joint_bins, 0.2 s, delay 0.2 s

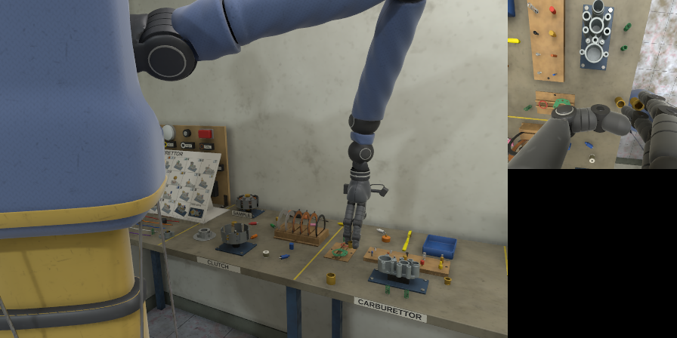R joints 39 110 -92 115 -35 -5 -54, 238 -774 154, 3 0 -100, -83 56 -3, 23, tips 0 31 124, 15 89 177, -15 64 179. Torso joints 929. Base. Camera -858 -369 632, 97 -7 -22, -8 -100 -4

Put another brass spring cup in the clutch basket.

130 118 139 136 114 118 125 38 128 128 128 128 128 128 128 128 128 127 128 128 128
